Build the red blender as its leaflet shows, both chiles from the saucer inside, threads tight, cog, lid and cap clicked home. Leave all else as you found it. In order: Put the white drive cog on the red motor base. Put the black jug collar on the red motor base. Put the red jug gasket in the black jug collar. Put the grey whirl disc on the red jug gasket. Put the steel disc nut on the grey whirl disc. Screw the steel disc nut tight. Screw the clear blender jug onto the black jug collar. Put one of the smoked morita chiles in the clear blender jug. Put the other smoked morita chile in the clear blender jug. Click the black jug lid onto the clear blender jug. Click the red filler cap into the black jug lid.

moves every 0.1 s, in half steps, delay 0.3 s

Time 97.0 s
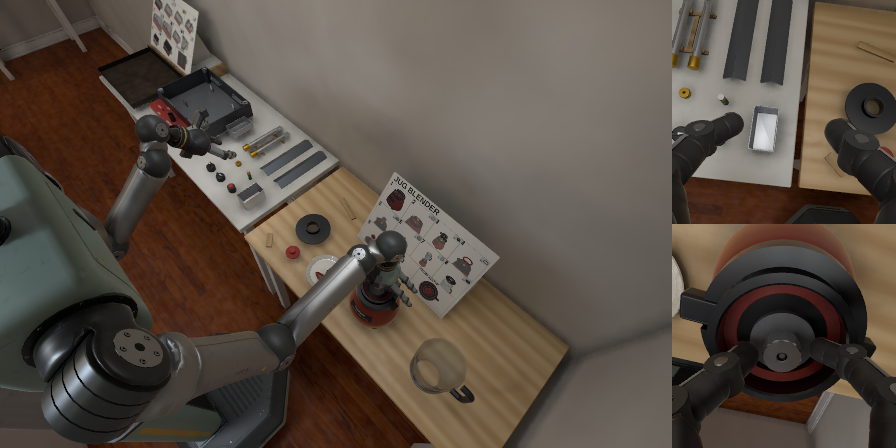C558 R531743345499600500594501465032t500474645i523601630m500524646r477600631e463696288 L412694435547574548572500430053t500537645i523400631m500466646r477402633e342708359

R497498500501386502500
R497498500500388500500
R497498500500386500500
R499498498500386500500
R497498497500386500500
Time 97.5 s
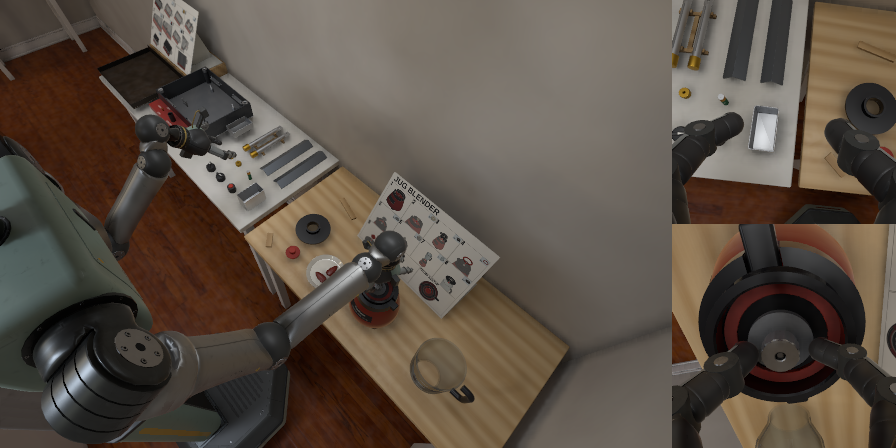C558 R530743346499600500576500565032t500474645i523600632m500524646r477602629e460697290 L412694435547574548572500430053t500537645i523400631m500466646r477402633e342708359

R496498498501386502500
R497498500500388503500
R499498498500388500500
R499500496500386500500
R498498494500386500500
